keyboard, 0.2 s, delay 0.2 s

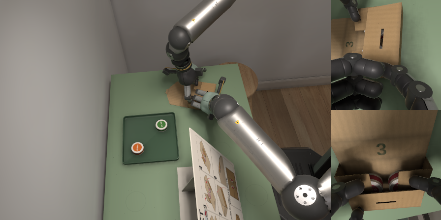R 58 925 720, 27 96 -3, 25 -4 97, 54, tips 0 -36 132, 23 103 129, 0 36 136, -23 103 129. L 105 910 652, -10 77 63, 92 32 -24, 0, tips 0 -1 144, 23 -11 108, 0 -11 108, -23 -11 108. Camera 955, -5 82 57, 100 6 0

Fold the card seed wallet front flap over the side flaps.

R> z4
